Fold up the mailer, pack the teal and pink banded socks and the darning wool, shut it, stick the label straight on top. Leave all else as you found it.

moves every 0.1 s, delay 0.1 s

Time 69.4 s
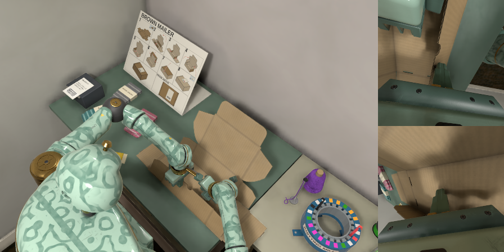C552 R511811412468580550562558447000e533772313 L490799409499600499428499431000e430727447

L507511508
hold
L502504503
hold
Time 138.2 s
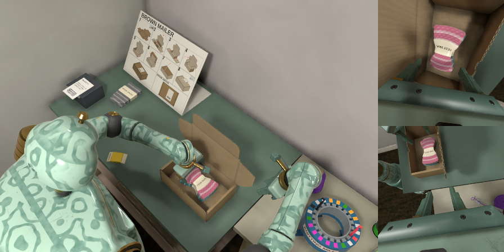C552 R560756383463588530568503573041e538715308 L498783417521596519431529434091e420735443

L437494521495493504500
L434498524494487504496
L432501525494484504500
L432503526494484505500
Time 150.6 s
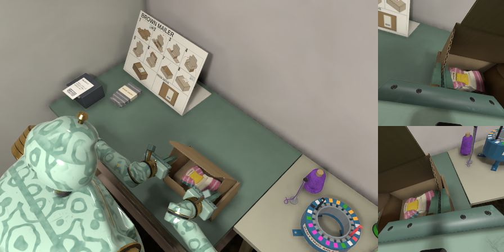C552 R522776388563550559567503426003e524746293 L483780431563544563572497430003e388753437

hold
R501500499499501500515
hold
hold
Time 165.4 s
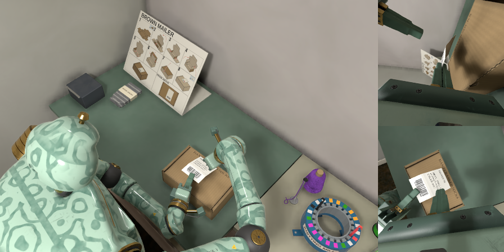C552 R518760414480590539582494557000e536712320 L500774407535509593493599493000e423762400

hold
hold
L500501500
hold
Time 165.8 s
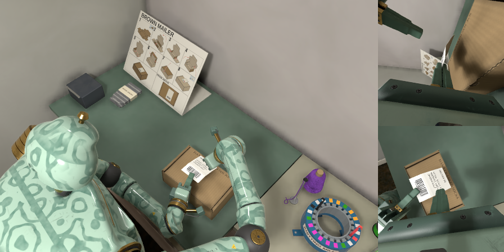C552 R518760413480590539582494557000e536712320 L500775407536510593493599492000e423762400

hold
hold
R498519505500501500500 L499510498
R497539511 L499519498
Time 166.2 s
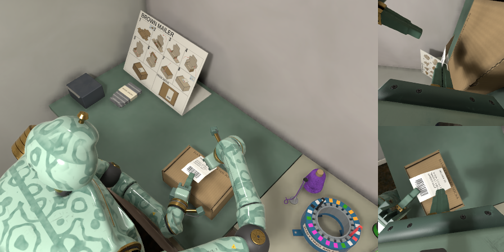C552 R518761414480590539582493557000e535714321 L500775407536510593493599492000e423762399

R497547513 L499521498
R496545513500501500500 L499521498
R495540513 L498519498
R494534513 L498515499
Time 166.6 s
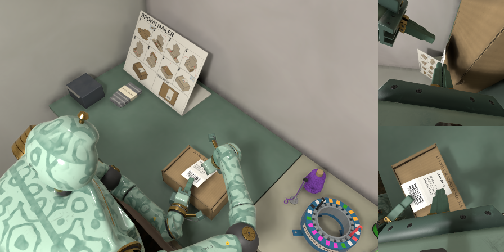C552 R516781420480590538582495556000e528724327 L500785406536510593493599492000e423763396

R495527508 L499509499
R498520503 L500502499500500500512e502498502
R500510500 L500497499
L500498499
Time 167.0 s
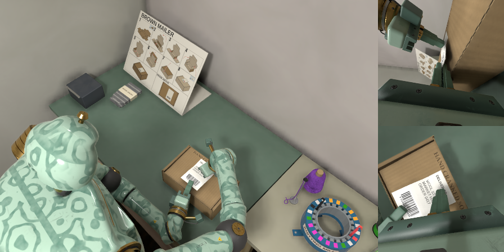C552 R515790423480590539583494556000e525728330 L500787406536509593493600493011e424762396

L500498499
L498499497
L489499488
R501506500 L480498482499499500503
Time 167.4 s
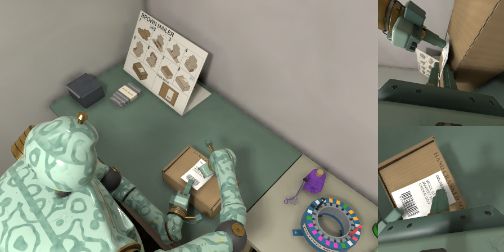C552 R515790423480590539583494556000e525728330 L497787403536510593493599492012e422764395

R501498499 L468492493498493502500
R498490497 L460485508497487503507
R486489486 L459482518495483503500e470511486
R476497474 L461481522495481503508e474509479
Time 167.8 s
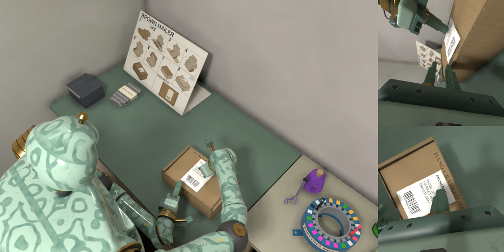C552 R514788422480590539583494556000e527727327 L484783404523515596491599487022e410769391

R482509479 L462480523496480502500e480506481
R494516492 L465482523496481502500e488503490
R500512500500500500500 L479489516497488502500
R500505500
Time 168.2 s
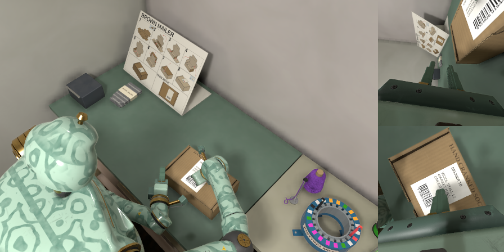C552 R508790415480590539583494556000e528729322 L469775414496523597492597477030e403771386

R500497500 L500499501
R497488498
R486488485
R475498472
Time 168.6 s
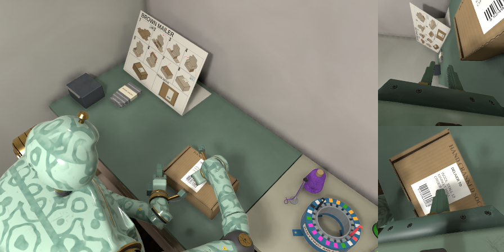C552 R507787414481590539583493556000e530728320 L468775414494523597492597477030e404771386

R481509479
R493515492e499506496
R500511500e499503500
R500505500e499501500
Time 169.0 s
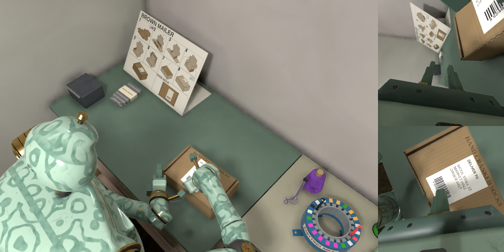C552 R500791407481590539583493556000e531730316 L468774414494523597492597477030e404771386

R500505500
hold
hold
hold
hold
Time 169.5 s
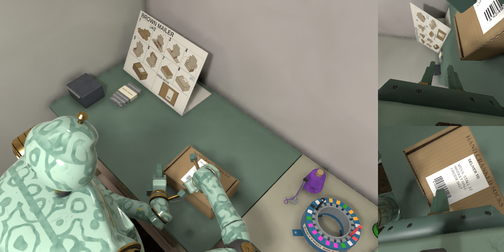C552 R500791407481590539583493556000e530730316 L468774414494523597492597477030e404771386

hold
L500499501
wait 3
R501493500
R502480499500500500510
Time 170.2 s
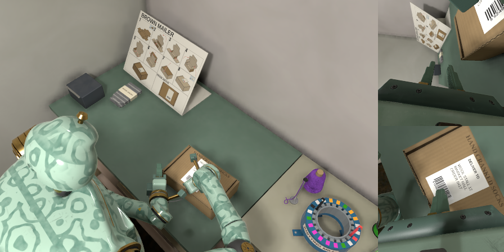C552 R500790406481590539583494556000e531729316 L468774414494523597492597477030e404771386

R509466497
R517460494500500500520
R522457493
R523457492500500500510
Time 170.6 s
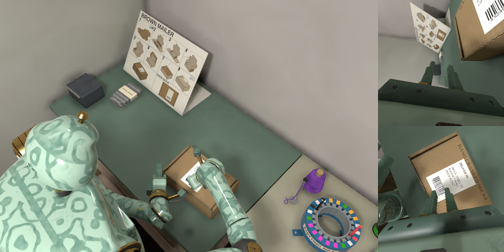C552 R506776405481590539583493556020e536720313 L468774414494523597492597477030e404771386

R523456492
R522459492 L500500500
R513475495
R504492498
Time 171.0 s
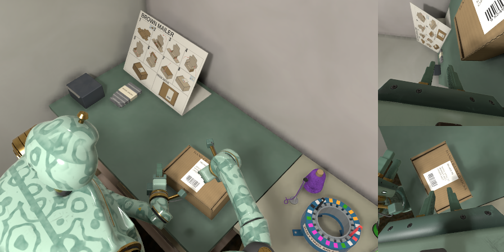C552 R515757401481590540583493556030e540710308 L468774414494523597492597477030e404771386

R500499500
hold
hold
hold
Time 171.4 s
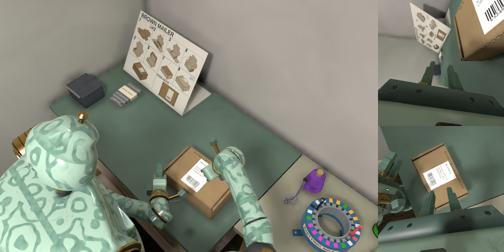C552 R516757401481590539583493556030e540710308 L468774415494523597492597477030e404771386

hold
hold
hold
hold
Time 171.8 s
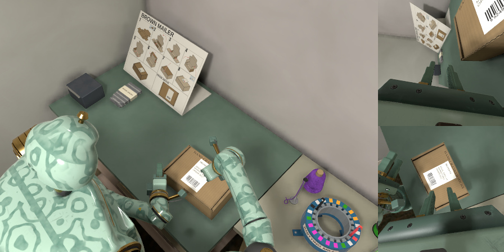C552 R516757401481590539583493556030e540710308 L468774414494523597492597477030e404771386

hold
hold
hold
hold
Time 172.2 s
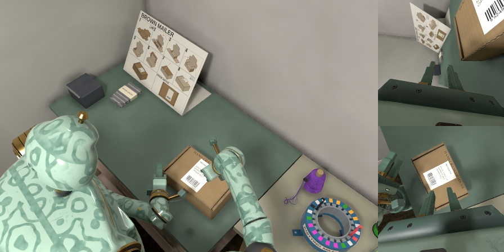C552 R516757401481590539583493556030e540710308 L468774414494523597492597477030e404771386

done
